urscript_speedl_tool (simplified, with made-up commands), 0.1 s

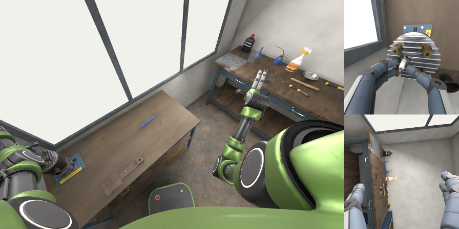R 488 492 562, 46 0 89, 0 -100 0, 126, tips 0 -87 139, 12 86 140, -12 85 140. L -821 743 209, -23 97 11, 59 22 -78, 18, tips 0 19 146, 12 -17 147, -12 -17 146. Base. Camera 1029, 0 82 57, 100 0 0

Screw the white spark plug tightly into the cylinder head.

right: speedl(in_tool([0.000, -0.003, 0.005, 0.00, 0.00, 0.00]), a=5)
right: rq_move(1)
right: set_thumb([0.000, 0.000, 0.000])
right: set_index([0.000, 0.000, 0.000])
right: set_middle([0.000, 0.000, 0.000])
left: speedl(in_tool([0.000, 0.000, 0.000, 0.01, 0.04, 0.10]), a=5)
left: rq_move(223)
left: set_thumb([0.000, -0.025, -0.002])
left: set_index([0.000, 0.016, 0.000])
left: set_middle([0.000, 0.009, -0.001])
set_base([0.000, 0.000, 0.00])
